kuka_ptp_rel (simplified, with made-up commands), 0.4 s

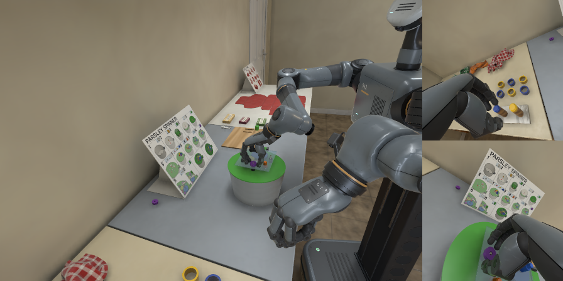R joints 87 21 -84 98 56 -101 126, 538 97 172, 0 1 -100, 85 -52 0, 30, tips 16 24 124, 26 70 124, 6 69 124, -13 40 66. L joints 98 125 -102 100 -80 52 -173, 475 519 288, -1 -1 -100, -97 -25 1, 23, tips 16 -27 124, 25 -67 125, 6 -67 125, -13 -40 66. Torso joints 692. Base. Camera 564 835 662, 15 -87 -47, -99 -13 -7

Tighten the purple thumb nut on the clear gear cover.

R: PTP_REL {A1 -0.30, A2 3.48, A3 -0.95, A4 3.78, A5 -2.94, A6 5.42, A7 -7.07}
R: GRIP(30.0)
R: SET_middle({middle_x 0.0, middle_y 1.1, middle_z 0.2})
L: PTP_REL {A1 0.00, A2 -0.12, A3 0.06, A4 0.01, A5 -0.11, A6 0.06, A7 0.17}
